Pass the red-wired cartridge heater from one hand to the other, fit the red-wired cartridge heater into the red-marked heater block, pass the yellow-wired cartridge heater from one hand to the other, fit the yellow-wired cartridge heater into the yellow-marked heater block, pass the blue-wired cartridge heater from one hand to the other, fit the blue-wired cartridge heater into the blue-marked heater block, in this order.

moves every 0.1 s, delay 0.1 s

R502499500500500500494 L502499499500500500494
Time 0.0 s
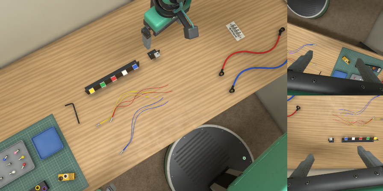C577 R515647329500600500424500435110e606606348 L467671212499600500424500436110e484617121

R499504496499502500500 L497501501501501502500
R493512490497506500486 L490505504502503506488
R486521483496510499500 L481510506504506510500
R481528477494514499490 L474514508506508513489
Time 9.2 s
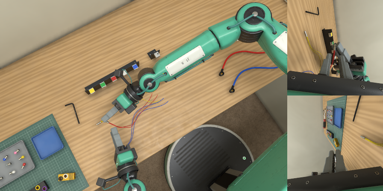C577 R465703273427535441516592536005e586660345 L473702266462527589517408535015e471662132

L500504513
L501502508
L502500503
hold
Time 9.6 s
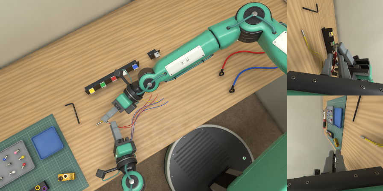C577 R465703273427535441516592536005e586660345 L473704271463527589517408535015e470667135

R502499500 L501499500500500500485
hold
hold
hold
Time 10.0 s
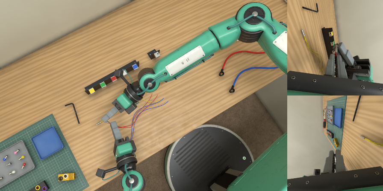C577 R465703273427535441516592536005e586660345 L473704271463527589517408535003e470667135

R502499499500500500510
hold
hold
L502499500
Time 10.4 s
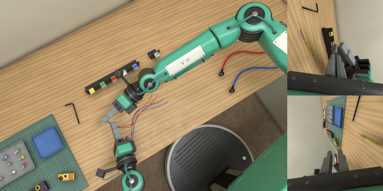C577 R465703273427535441516592536015e586659345 L473704271463527589517408535002e470667135

R501498502
R503494512
R507491523502501501503
R518493533507502502500
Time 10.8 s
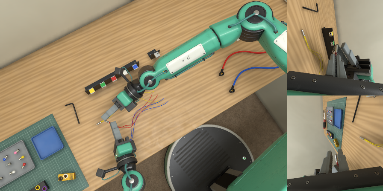C577 R466702278427536442516592537018e589658347 L473704271463527589517408535002e470667135

R529498537513502503500 L502499500500500501500
R535502536516503504500 L503501503498502503500
R536505533518504504500 L504503507495504505500
R535506531518504503500 L505505512492506507500
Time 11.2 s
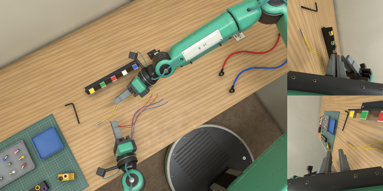C577 R478702292423542452513584553018e598647354 L473705272464528589520409537002e470667136

R534506531518504503503 L506507515490508509500
R535506531519503504500 L507508516489509510500
R536505531518503504500 L508508516489510510500
R534505530517504503500 L507508515489510510500
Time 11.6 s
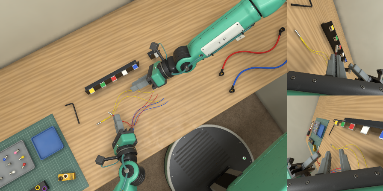C577 R493705306418548469512567573021e604624354 L475709278470537588537419547002e467670142

R530504528516504503500e507474494 L507508515488509510500
R523503520512503502500e510490501 L506508515488509511500
R516503514508501501500e509499504 L506508516489509511500
R509501507e506500503 L506508516489509510500
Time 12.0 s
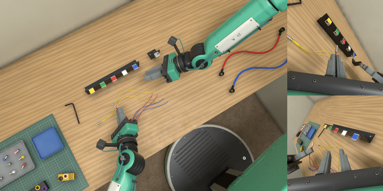C577 R504707316415549483514552584021e608612352 L478712285476548584555435553002e464672151

Re501502501 L506508515488509510500
L506508514488510510500
L505508515489510510500
L505508517489509510500
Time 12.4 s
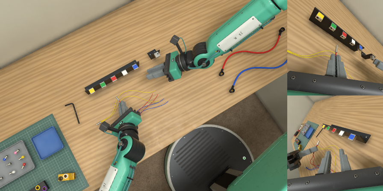C577 R505707318415550484513550585021e610612353 L479716292479559578571454553002e460672162

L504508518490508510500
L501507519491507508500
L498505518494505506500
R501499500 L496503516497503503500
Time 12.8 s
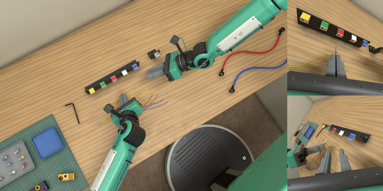C577 R505707318415550484513550585021e610612353 L480720300480567571582472550002e457671174

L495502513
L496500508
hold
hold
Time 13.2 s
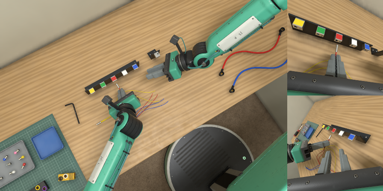C577 R505707318415550484513550585021e610612353 L477721305480568570583474549001e457671180

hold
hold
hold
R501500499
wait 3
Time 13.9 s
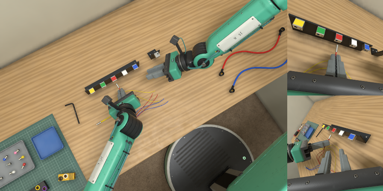C577 R505707318415550484513550585021e609612353 L477721305480568570583474549001e457671180

hold
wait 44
L501499500499500500500
L500499500497500499500
L499499501495501497500
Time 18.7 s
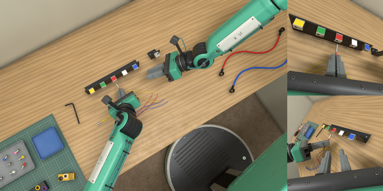C577 R505707318415550484513550585021e609612353 L477721305480569570583474549001e457671180

L499499502493502496500e496486510
L499498502493502496500
L498498502495502497500
L498499502497501498500
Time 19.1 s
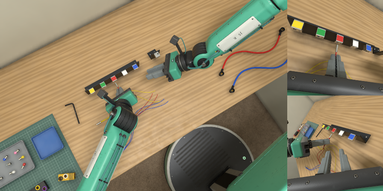C577 R505708318415550484513550585021e609612353 L476721306486576563583474550001e455666184

L499499502
hold
hold
hold
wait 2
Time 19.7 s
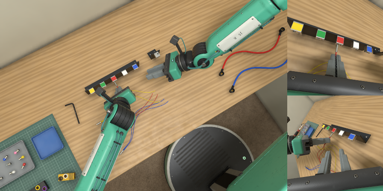C577 R505707318415550484513550585021e609612353 L475721307487577562583474550001e455666185

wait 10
L501499500
L500498502
L500498503
L499499503
L498499504
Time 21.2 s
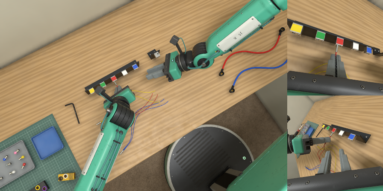C577 R505707318415550484513550585021e609612353 L475721307487577562583474550001e455666186

L498499506
L498499506
L498499506
L498499505
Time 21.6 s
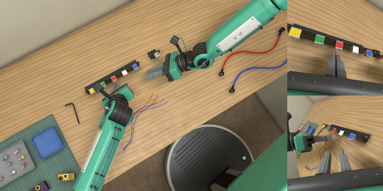C577 R505707318415550484513550585021e609612353 L473721310487577562582474550001e455666188

L498499505
L498499506
L498499506
hold
